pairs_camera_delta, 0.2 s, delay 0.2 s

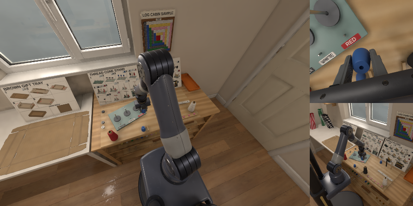R -90 59 825, 0 62 78, 95 -24 19, 34. Base. Camera 1533, 0 -63 -78

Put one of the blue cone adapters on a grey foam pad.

position x=-67 y=-69 z=+21 rotation rx=+0.2 ry=-0.2 rz=+0.2 grip=-8 | base forward=+0 left=+0 turn_left=+0.0
